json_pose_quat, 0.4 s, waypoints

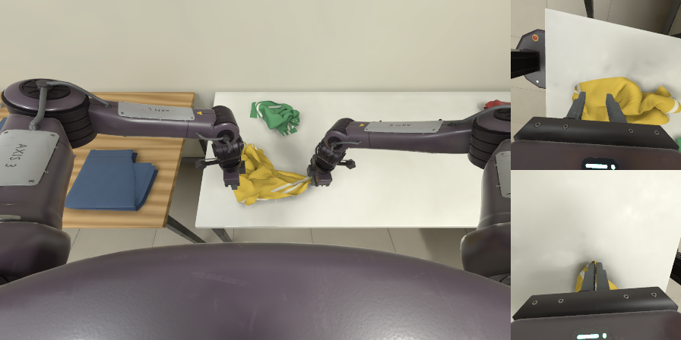R 462 -235 834, 0 0 -100, -100 -4 0, 3. L 433 78 898, 0 0 -100, 100 10 0, 38. Base. Head 0 60. Camera 124 -1 1524, 50 0 -87, 0 -100 0
{"right": {"position": [0.462, -0.235, 0.834], "rotation": [0.002, 0.720, -0.694, 0.000], "gripper": 0.003}, "left": {"position": [0.433, 0.078, 0.898], "rotation": [0.000, -0.671, -0.741, -0.002], "gripper": 0.038}, "base": [0.000, 0.000, 0.000], "head": [0.001, 1.048]}

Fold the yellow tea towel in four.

{"right": {"gripper": 0.005}, "left": {"position": [0.400, 0.030, 0.884], "rotation": [-0.001, -0.620, -0.784, 0.001]}, "head": [0.001, 1.051]}
